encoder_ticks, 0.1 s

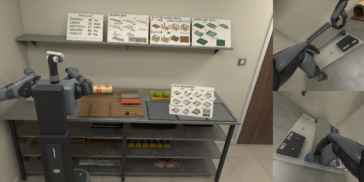R joints 70 11 -43 50 75 -68 -34, 683 83 107, -3 1 -100, 28 96 0, 20, tips 17 28 123, 25 63 125, 6 65 124, -14 43 56. L joints 2 71 0 138 53 -80 46, 490 301 195, -1 0 -100, -100 0 1, 53, tips 17 1 124, 28 -93 125, 6 -44 75, -13 -40 67. Torso joints 676. Base. Camera -1492 -460 1131, 90 -9 -43, -8 -100 6
2844,2169,1564,2615,2900,1278,1657,20,17,28,123,25,63,125,6,65,124,-14,43,56,2075,2860,2053,3617,2650,1132,2572,53,17,1,124,28,-93,125,6,-44,75,-13,-40,67,676,0,0,2048

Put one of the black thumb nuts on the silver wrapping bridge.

2821,2179,1554,2653,2866,1300,1722,4,20,52,115,24,51,121,6,52,119,-14,43,56,2076,2860,2053,3617,2650,1132,2572,52,17,1,124,28,-93,125,6,-45,75,-13,-40,67,676,0,0,2048
